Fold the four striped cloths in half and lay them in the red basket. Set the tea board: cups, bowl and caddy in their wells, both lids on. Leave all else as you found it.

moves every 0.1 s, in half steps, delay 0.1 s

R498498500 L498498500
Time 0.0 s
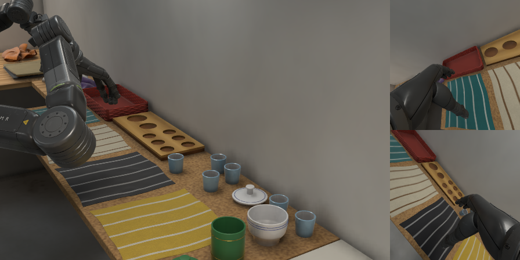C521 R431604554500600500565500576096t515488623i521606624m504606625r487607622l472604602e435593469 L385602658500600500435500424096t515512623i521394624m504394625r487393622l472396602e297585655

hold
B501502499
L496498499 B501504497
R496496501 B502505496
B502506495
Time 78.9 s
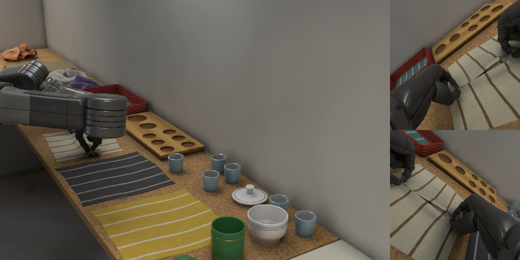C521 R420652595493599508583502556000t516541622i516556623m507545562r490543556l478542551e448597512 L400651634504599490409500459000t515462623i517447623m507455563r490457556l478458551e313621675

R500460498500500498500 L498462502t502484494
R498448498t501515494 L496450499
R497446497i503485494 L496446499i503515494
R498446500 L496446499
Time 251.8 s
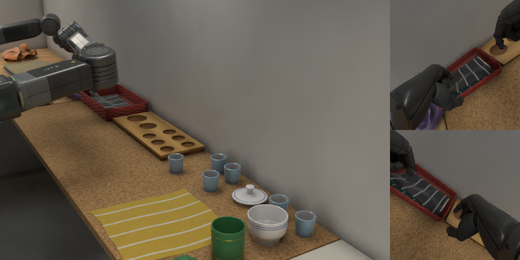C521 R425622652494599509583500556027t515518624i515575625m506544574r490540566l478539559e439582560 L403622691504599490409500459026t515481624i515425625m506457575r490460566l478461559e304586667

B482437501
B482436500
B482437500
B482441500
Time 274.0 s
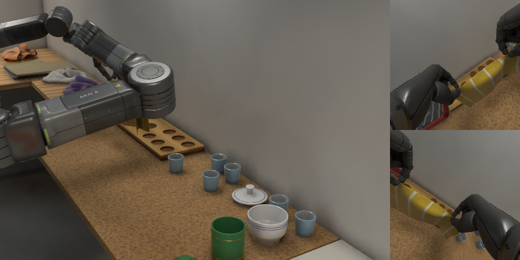C521 R457604584509598518582482555000t515545622i516560624m507545563r490543556l478542551e476577497 L435602622520598498410518460000t517460622i517446623m507455563r490457556l478458551e327578621

hold
hold
hold
B502505500
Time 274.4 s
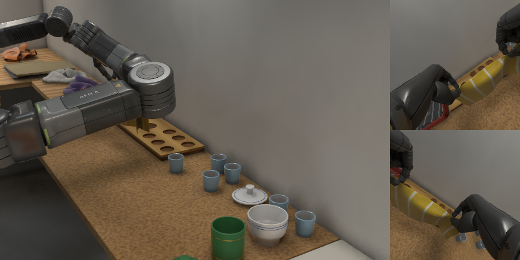C521 R457604584509598518582482555000t515545622i516560624m507545563r490543556l478542551e476577497 L435602622520598498410518460000t517460622i517446623m507455563r490457556l478458551e327578621

B504515500
B508527500
B511538500
B514548499
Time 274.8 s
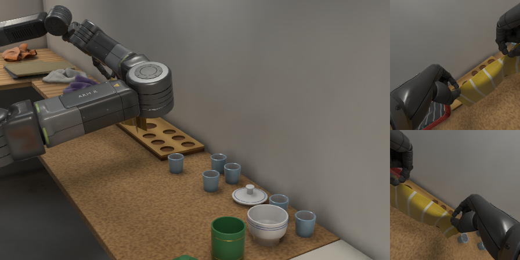C521 R452604592508598519582482555000t515545622i516560624m507545563r490543556l478542551e471577506 L431602630520598498410518460000t517460622i517446623m507455563r490457556l478458551e322578630

B516556499
B518560499
B519564500
B520565499
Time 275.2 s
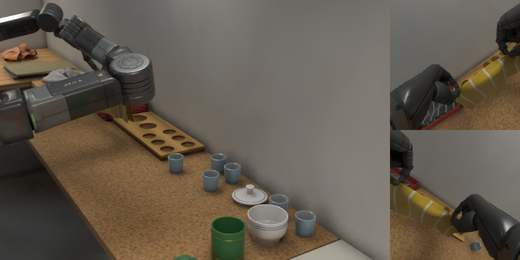C521 R441604611509598518582482555000t515545622i516560624m507545563r490543556l478542551e458577528 L420602649520598498410518460000t517460622i517446623m507455563r490457556l478458551e310578653

B519563499
B518559499
B515553500
B513545500
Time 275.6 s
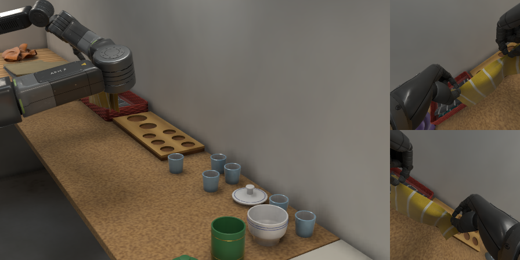C521 R428605635509598518582482555000t515545622i516559624m507545563r490543556l478542551e446577550 L407603673521598497410518460000t517461622i517446623m507455563r490457556l478458551e297578675

B511536500
B508524499
B504513500
hold
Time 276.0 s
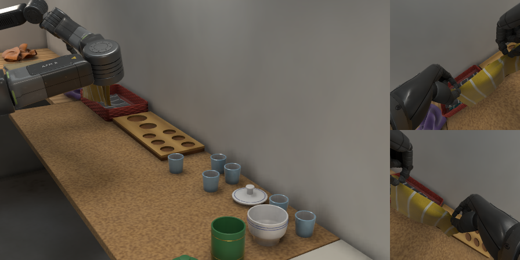C521 R421604648509598518582482555000t515545622i516559624m507545563r490543556l478542551e440577560 L400603686521598497410518461000t517461622i517446623m507455563r490457556l478458551e292578686

hold
hold
hold
hold
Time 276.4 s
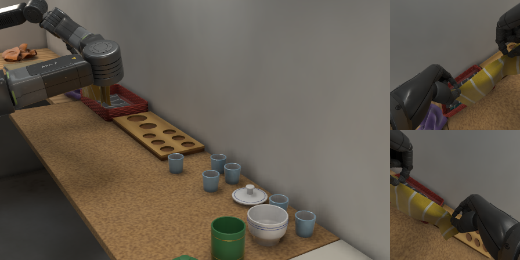C521 R421604647509598518582482555000t515545622i516559624m507545563r490543556l478542551e440577560 L400602685520598498410518461000t517461622i517446623m507455563r490457556l478458551e291578686

hold
hold
hold
hold
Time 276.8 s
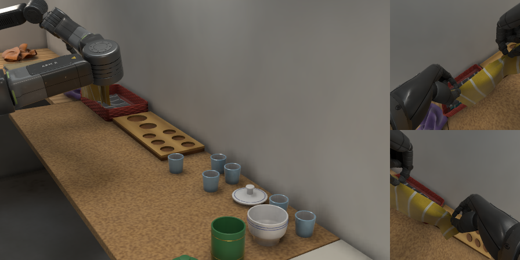C521 R421604648509598518582482555000t515545622i516559624m507545563r490543556l478542551e440577560 L400602685520598498410518460000t517461622i517446623m507455563r490457556l478458551e291578686

hold
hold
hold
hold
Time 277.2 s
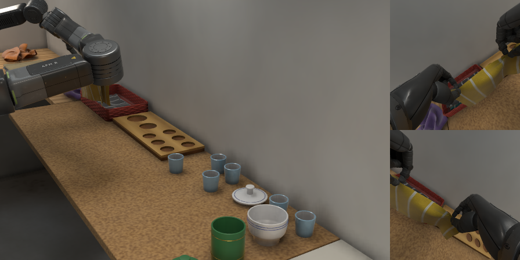C521 R421604648509598518582482555000t515545622i516559624m507545563r490543556l478542551e440577560 L400602685520598498410518460000t517461622i517446623m507455563r490457556l478458551e291578686

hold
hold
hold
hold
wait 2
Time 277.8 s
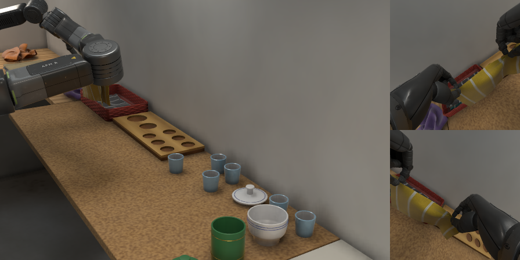C521 R421604647509598518582482555000t515545622i516559624m507545563r490543556l478542551e440577560 L400602685520598498410518460000t517461622i517446623m507455563r490457556l478458551e291578686

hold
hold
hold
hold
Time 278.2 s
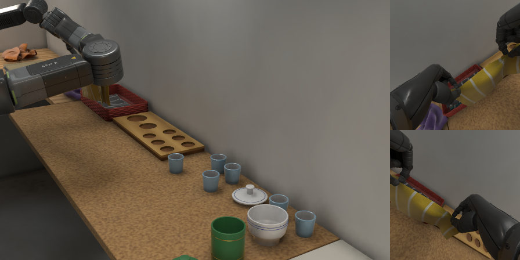C521 R421604647509598518582482555000t515545622i516559624m507545563r490543556l478542551e440577560 L400602685520598498410518461000t517461622i517446623m507455563r490457556l478458551e291578686

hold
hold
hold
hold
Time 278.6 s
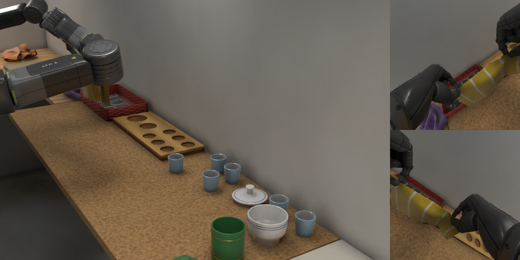C521 R421604647509598518582482555000t515545622i516559624m507545563r490543556l478542551e440577560 L400602685520598498410518461000t517461622i517446623m507455563r490457556l478458551e291578686

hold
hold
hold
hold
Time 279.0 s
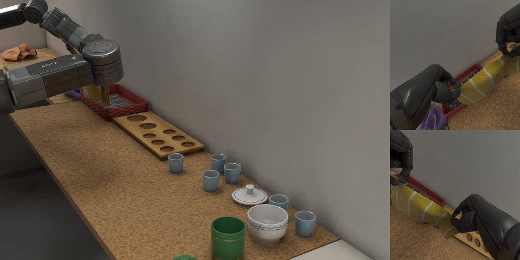C521 R421604647509598518582482555000t515545622i516559624m507545563r490543556l478542551e440577560 L400602685520598498410518460000t517461622i517446623m507455563r490457556l478458551e291578686

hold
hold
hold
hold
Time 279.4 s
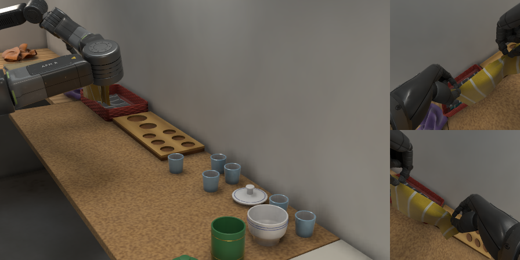C521 R421604647509598518582482555000t515545622i516559624m507545563r490543556l478542551e440577560 L400602685520598498410518460000t517461622i517446623m507455563r490457556l478458551e291578686

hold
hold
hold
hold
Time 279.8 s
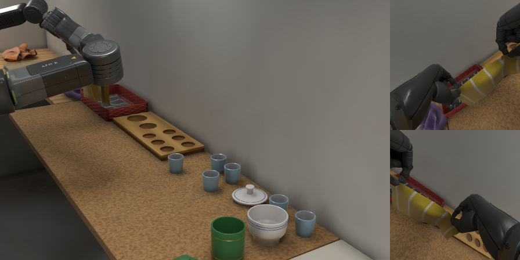C521 R421604647509598518582482555000t515545622i516559624m507545563r490543556l478542551e440577560 L400602685520598498410518460000t517461622i517446623m507455563r490457556l478458551e291578686

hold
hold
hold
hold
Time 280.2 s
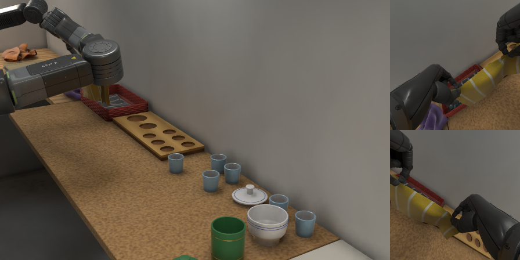C521 R421604647509598518582482555000t515545622i516559624m507545563r490543556l478542551e440577560 L400602685520598498410518460000t517461622i517446623m507455563r490457556l478458551e291578686

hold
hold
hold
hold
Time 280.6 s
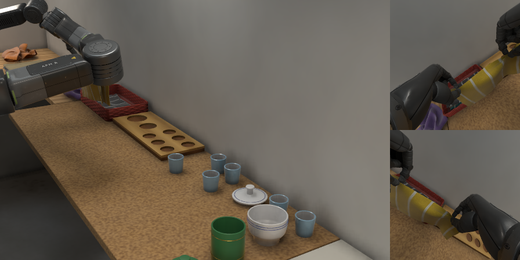C521 R421604647509598518582482555000t515545622i516559624m507545563r490543556l478542551e440577560 L400602685520598498410518460000t517461622i517446623m507455563r490457556l478458551e291578686

Li501510496
Lt500488496
hold
hold
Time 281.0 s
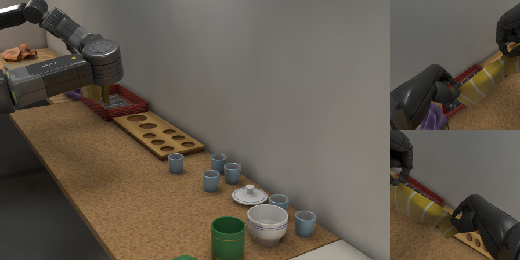C521 R421604647509598518582482555000t515545622i516559624m507545563r490543556l478542551e440577560 L400602685520598498410518460000t517461623i517446623m507455563r490457556l478458551e291578686

Li502511496
hold
hold
Lt500487495
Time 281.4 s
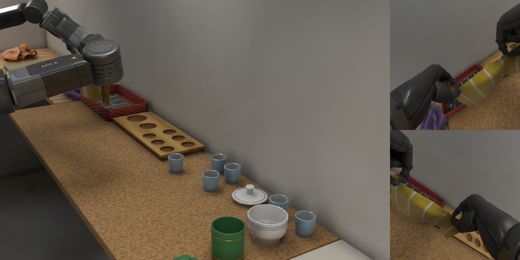C521 R421604647509598518582482555000t515545622i516559624m507545563r490543556l478542551e440577560 L400602685520598498410518461000t517461623i517447624m507455563r490457556l478458551e291578686

hold
hold
hold
hold
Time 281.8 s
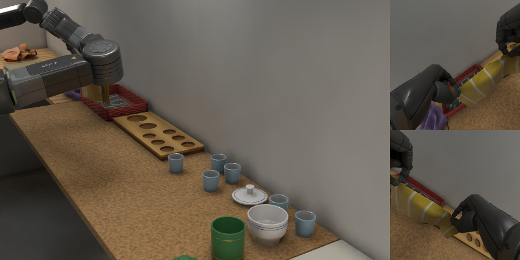C521 R421604647509598518582482555000t515545622i516559624m507545563r490543556l478542551e440577560 L400602685520598498410518461000t517461623i517447624m507455563r490457556l478458551e291578686

hold
hold
hold
hold
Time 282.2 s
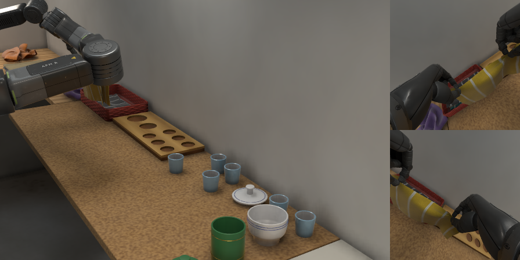C521 R421604647509598518582482555000t515545622i516559624m507545563r490543556l478542551e440577560 L400602685520598498410518461000t517461623i517447624m507455563r490457556l478458551e291578686

hold
hold
hold
hold
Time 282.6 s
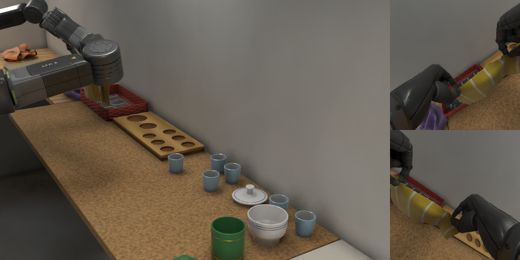C521 R421604647509598518582482555000t515545622i516559624m507545563r490543556l478542551e440577560 L400602685520598498410518461000t517461623i517447624m507455563r490457556l478458551e291578686

Li502511496
hold
hold
Li502511495
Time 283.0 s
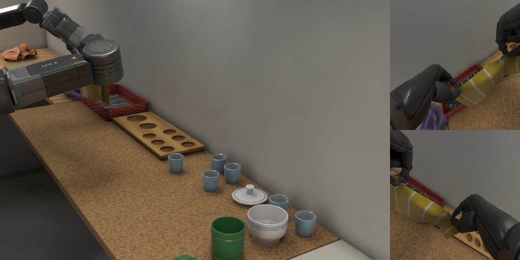C521 R421604647509598518582482555000t515545622i516559624m507545563r490543556l478542551e440577560 L400602685520598498410518461000t518461623i517447624m507455563r490457556l478458551e291578686

Lt499486495
hold
hold
hold
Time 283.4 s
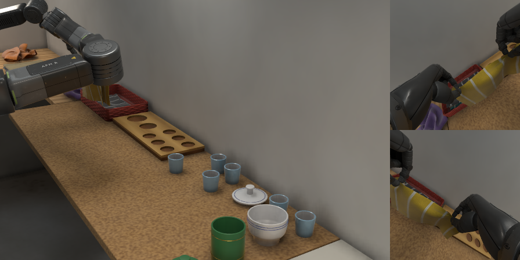C521 R421604647509598518582482555000t515545622i516559624m507545563r490543556l478542551e440577560 L400602685520598498410518460000t518461623i518447624m507455563r490457556l478458551e291578686

hold
hold
hold
R493496515 L493496515
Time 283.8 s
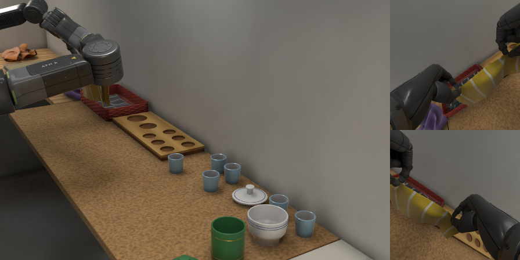C521 R421604647509598518582482555000t515545622i516559624m507545563r490543556l478542551e440577560 L400602685520598498410518461000t518461623i518447624m507455563r490457556l478458551e291578686

R484496533500500498500 L484496533500500498500
R477494558503500497500 L477494558501498496500
R475494572503498495500 L473494572501498496500
R481494576505498495500 L480494578503498495500
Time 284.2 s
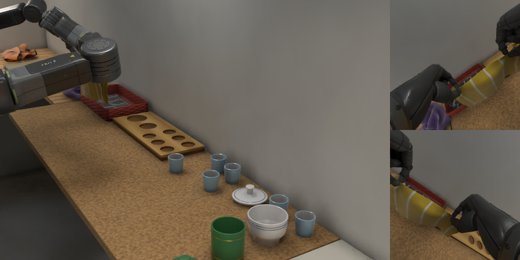C521 R418604657510598519581481555000t515545622i516559624m507545563r490543556l478542551e435576569 L396602695522598498411520460000t518461623i518447624m507455563r490457556l478458551e288580686

R490496572506498493500 L490496574504500493500
R505498561506500493500 L504496562506500491500
R518496555508500492500 L518496555504500491500
R532498548508500490500 L534498549507500489500e529506500
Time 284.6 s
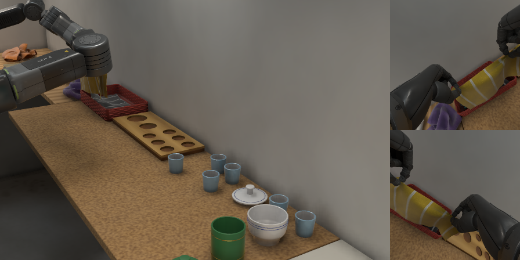C521 R418603671515596522580475555000t515545622i516559624m507545563r490543556l478542551e429576577 L397602709527596501412525460000t518461623i518447624m507455563r490457556l478458551e287583686

R541500544511500488500 L545500545507500487500e537506500
R550504542511500486500 L551502544507498485500e541512499
R554504543512500484500 L556504543508498483500e546520496
R556506541512500482500 L557506546508500481500e550522495
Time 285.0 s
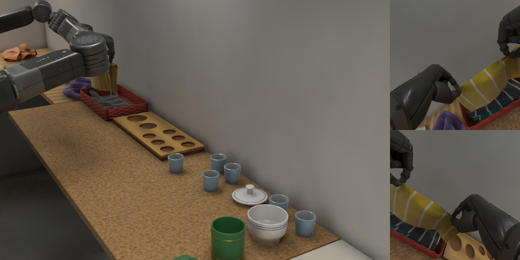C521 R426604679522594527578466553000t515545622i516559624m507545563r490543556l478542551e427578580 L405602718534594504414533461000t518461623i518447624m507455563r490457556l478458551e295585686

R555508539512500484500 L556510541508500481500
R555518537512500484500 L557518539508500481500
R556522535511500486500 L558520536508498483500
R548534525508500490500 L547534527507498487500
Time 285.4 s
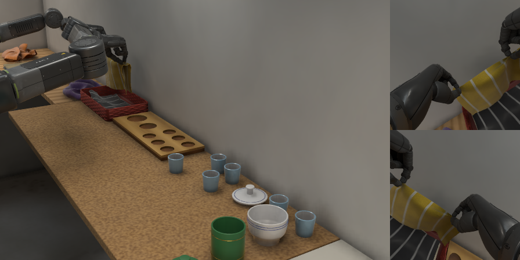C521 R438608689532588534573454550000t515545622i516559624m507545563r490543556l478542551e426581583 L418605727546588509419546463000t518460623i518447624m507455563r490457556l478458551e305590685

R535544516506500493500 L533546516
R517548506 L517546506503500497500
R504540499 L506538499
R499522496 L499522496
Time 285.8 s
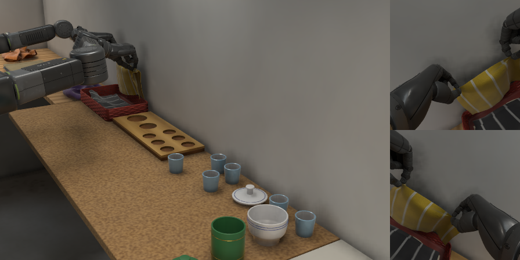C521 R443616692535586536572450549000t515545622i516559624m507545563r490543556l478542551e426586583 L423613730549587511421549464000t518460623i518447624m507455563r490457556l478458551e310595684

R499506496
hold
hold
hold
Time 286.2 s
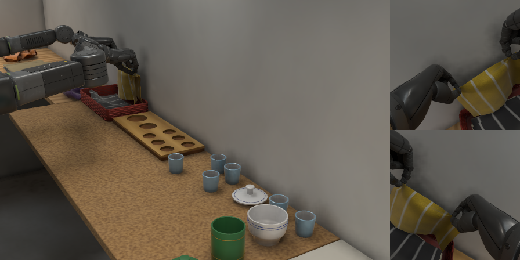C521 R443618691535586537572450549000t515545622i516559624m507545563r490543556l478542551e426587583 L423615730549586511421550464000t518460623i518447624m507455563r490457556l478458551e310596684

hold
hold
hold
hold
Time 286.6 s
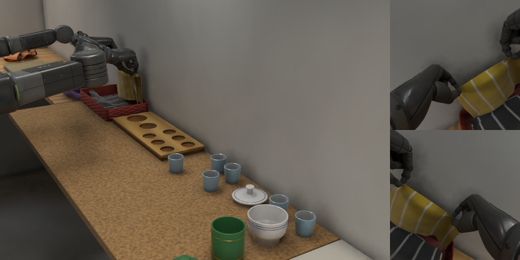C521 R443618692535586536572450549000t515545622i516559624m507545563r490543556l478542551e426587583 L423616730549586511421550464000t518460623i518447624m507455563r490457556l478458551e310596684

hold
hold
hold
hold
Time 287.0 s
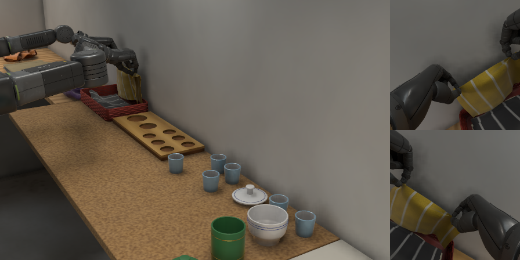C521 R443618692535586536572450549000t515545622i516559624m507545563r490543556l478542551e426587583 L423616730549586511421550464000t518460623i518447624m507455563r490457556l478458551e310596684

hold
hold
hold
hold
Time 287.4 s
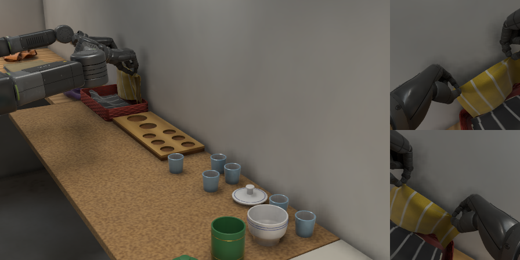C521 R443618692535586536572450549000t515545622i516559624m507545563r490543556l478542551e426587583 L423615730549586511421550464000t518460623i518447624m507455563r490457556l478458551e310596684

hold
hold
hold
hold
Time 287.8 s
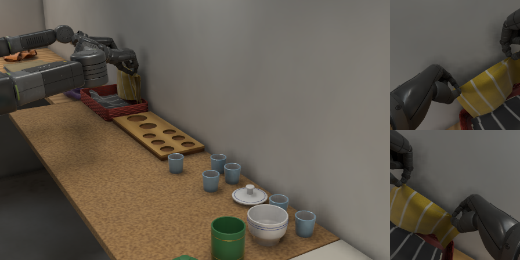C521 R443618692535586536572450549000t515545622i516559624m507545563r490543556l478542551e426587583 L423616730549586511421550464000t518460623i518447624m507455563r490457556l478458551e310596684

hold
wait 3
R500506498 L501502496
R500514498 L499506496
R498526498 L499514496
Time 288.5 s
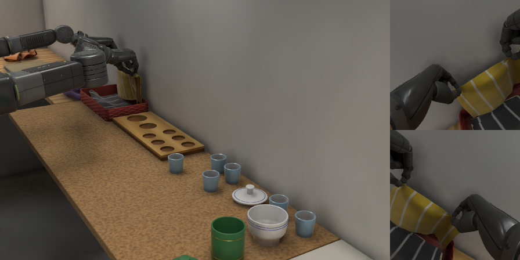C521 R443619692535586537572450549000t515545622i516559624m507545563r490543556l478542551e426588583 L423616730549586511421550464000t518460623i518447624m507455563r490457556l478458551e310596684

R498530498e495504503 L497516497
R498532498500500502500e495502505 L497520495500500502500
R498528498499500504500 L493520494
R493526494497500505500 L490524492499500506500
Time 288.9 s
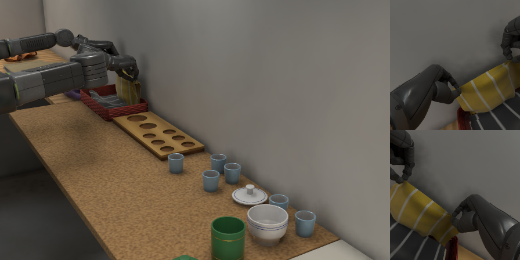C521 R443626692534587536572451549000t515545622i516559624m507545563r490543556l478542551e426589584 L422621730549587510420549464000t518460623i518447624m507455563r490457556l478458551e309598684

R488524491497500505500 L484524490498500508500e489502502
R481522485494500507500 L479524483496500509500e485498505
R477520483494500509500 L475522482496500509500e481498504
R475518484494500509500 L475522482496500509500
